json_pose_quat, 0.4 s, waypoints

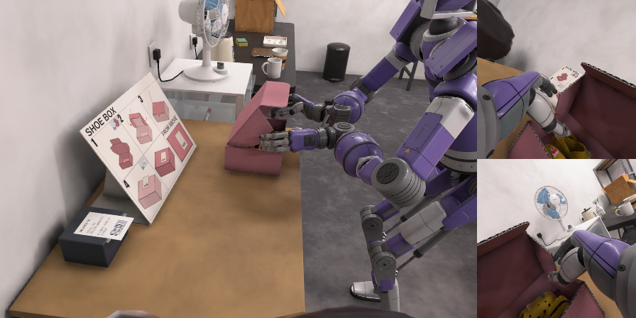R 524 -104 913, 93 25 -27, 32 -91 27, 24, tips 15 27 125, 21 67 125, 4 67 125, -13 66 121. L 535 99 914, 90 -34 -27, -41 -87 -27, 80, tips 15 1 124, 21 -94 125, 4 -94 125, -13 -95 121. Base. Camera 538 1112 1472, 8 -84 -54, -99 -11 3
{"right": {"position": [0.524, -0.104, 0.913], "rotation": [0.006, 0.766, 0.214, 0.606], "gripper": 0.024, "thumb": [0.015, 0.027, 0.125], "index": [0.021, 0.067, 0.125], "middle": [0.004, 0.067, 0.125], "ring": [-0.013, 0.066, 0.121]}, "left": {"position": [0.535, 0.099, 0.914], "rotation": [0.024, 0.756, -0.252, 0.604], "gripper": 0.080, "thumb": [0.015, 0.001, 0.124], "index": [0.021, -0.094, 0.125], "middle": [0.004, -0.094, 0.125], "ring": [-0.013, -0.095, 0.121]}, "base": [0.000, 0.000, 0.000]}

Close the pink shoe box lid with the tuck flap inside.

{"right": {"position": [0.499, -0.134, 0.930], "rotation": [-0.005, 0.788, 0.244, 0.565], "ring": [-0.013, 0.067, 0.122]}, "left": {"position": [0.510, 0.128, 0.932], "rotation": [0.031, 0.774, -0.278, 0.568], "thumb": [0.015, 0.001, 0.125], "middle": [0.004, -0.095, 0.125], "ring": [-0.013, -0.095, 0.122]}}
